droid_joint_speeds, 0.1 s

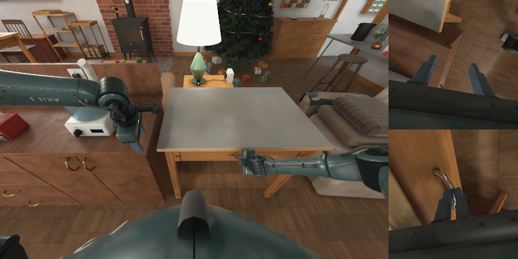R joints 62 41 -115 83 8 -38 12, 534 -254 670, 65 -1 -76, -76 -1 -65, 9. L joints 110 46 -118 118 -96 69 -12, 439 188 942, 21 2 -98, -97 -10 -21, 62. Torso joints 389. Base. Head 0 45. Camera 110 0 1319, 71 0 -71, 0 -100 0

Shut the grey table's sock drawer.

[-0.02, 0.03, 0.02, 0.01, -0.07, 0.04, 0.05, 0.76, 0.00, 0.00, 0.00, 0.00, 0.00, 0.00, 0.00, 0.44, 0.000, 0.000, 0.000, 0.00, 0.00, 0.00]
